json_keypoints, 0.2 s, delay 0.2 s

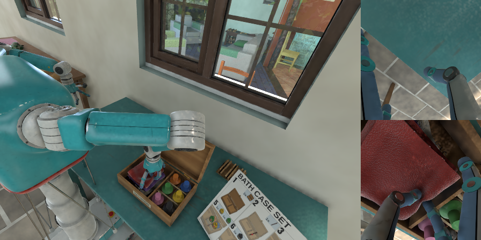R 284 -361 86, 0 -1 -100, -2 -100 1, 8, tips 0 -8 124, 73 0 123, 0 13 125, -73 0 123. L 325 337 159, 0 -13 -99, 0 -99 13, 84, tips 0 15 123, 94 0 111, 0 -83 118, -96 0 108. Base. Camera -80 -699 811, 67 42 -61, 59 -80 10
{"right": {"points": [283.7, -360.2, 206.5, 284.0, -347.0, 86.4, 283.4, -374.7, 86.6], "thumb": [0.0, -8.2, 123.9], "index": [73.4, 0.0, 122.6], "middle": [0.0, 12.9, 125.1], "ring": [-72.8, 0.0, 123.3]}, "left": {"points": [325.4, 352.4, 277.7, 325.3, 285.2, 165.4, 325.4, 388.4, 151.9], "thumb": [0.0, 14.9, 122.9], "index": [93.8, 0.0, 110.8], "middle": [0.0, -82.7, 117.8], "ring": [-96.3, 0.0, 108.5]}, "base": [0.0, 0.0, 0.000]}

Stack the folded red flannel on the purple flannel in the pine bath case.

{"right": {"points": [284.2, -360.8, 204.8, 284.5, -351.3, 84.8, 284.0, -371.3, 84.9], "thumb": [0.0, -5.5, 122.7], "index": [73.9, 0.0, 122.4], "middle": [0.0, 4.4, 121.2], "ring": [-73.4, 0.0, 123.2]}, "left": {"points": [325.5, 352.5, 277.6, 325.5, 285.4, 165.3, 325.5, 388.3, 151.9], "thumb": [0.0, 14.8, 122.9], "index": [94.8, 0.0, 109.5], "middle": [0.0, -82.7, 117.9], "ring": [-96.2, 0.0, 108.1]}}
